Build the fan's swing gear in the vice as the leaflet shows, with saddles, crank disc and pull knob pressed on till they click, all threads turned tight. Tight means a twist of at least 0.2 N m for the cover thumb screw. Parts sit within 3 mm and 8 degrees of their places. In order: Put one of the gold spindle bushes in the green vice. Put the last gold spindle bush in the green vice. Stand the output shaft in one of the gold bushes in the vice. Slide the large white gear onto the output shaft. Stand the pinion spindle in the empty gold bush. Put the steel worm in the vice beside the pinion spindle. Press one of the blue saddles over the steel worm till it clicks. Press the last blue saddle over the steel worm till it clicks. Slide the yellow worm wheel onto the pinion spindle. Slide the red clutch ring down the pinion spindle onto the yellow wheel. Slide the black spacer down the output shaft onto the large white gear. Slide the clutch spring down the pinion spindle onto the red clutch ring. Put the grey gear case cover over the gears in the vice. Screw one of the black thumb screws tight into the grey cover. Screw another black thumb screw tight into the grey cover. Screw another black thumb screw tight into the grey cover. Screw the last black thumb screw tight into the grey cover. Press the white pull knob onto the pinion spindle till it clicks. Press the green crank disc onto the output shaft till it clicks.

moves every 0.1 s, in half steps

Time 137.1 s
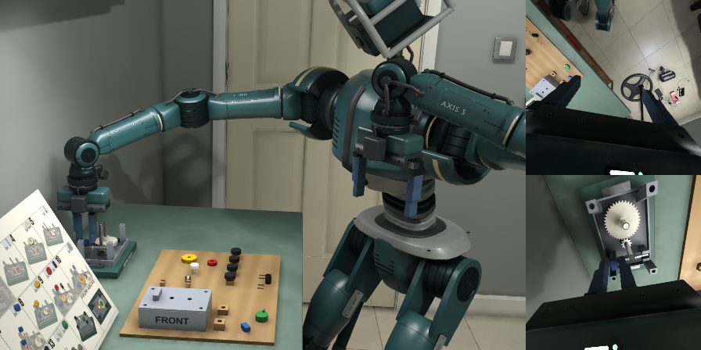C517 R400649595500600499600500494020e457577641 L554590508500600499559499419110e617559475

hold
hold
R500470500
R505442496500498500500
R526430479500496500500
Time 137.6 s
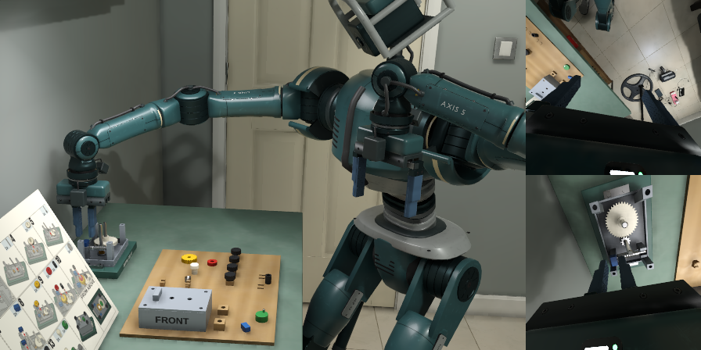C517 R400643595500600499600500494020e457575642 L554590508500600499559499419110e617559475

R552444460500492500500e501460520 Le500500500
R574468445500488500500
R586490435502484499500
R593500430502484499500
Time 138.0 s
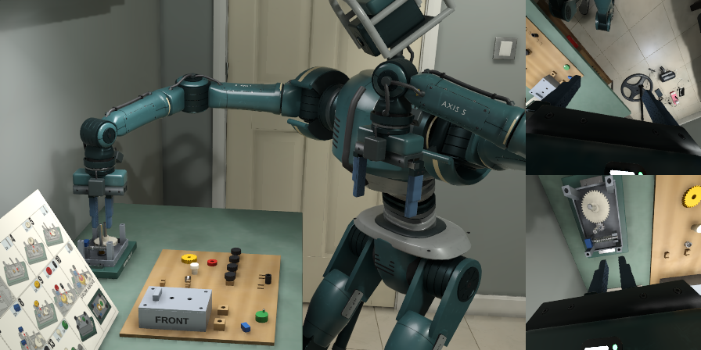C517 R414636584500600499600500502020e457569645 L554590508500600499559499419110e617559475

R594500429500484500500e500488484
R595502430499484498500
R593502430499484498500
R593502430502484499500
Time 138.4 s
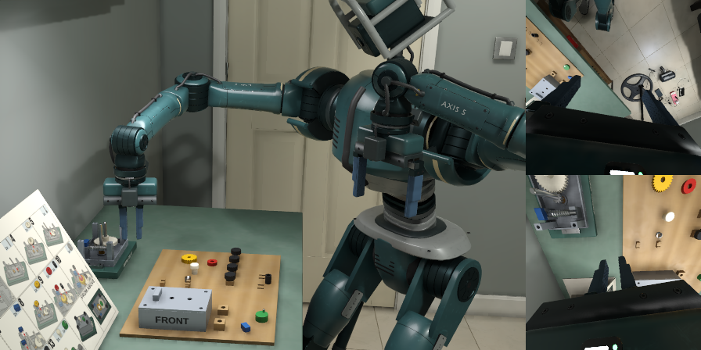C517 R432636572500600499599500513020e457567641 L554590508500600499559499419110e617559475

R593500430500484500500e502494452
R593500430499486498500e504492445
R593498430499486498500e507492442
R593500430500484500500
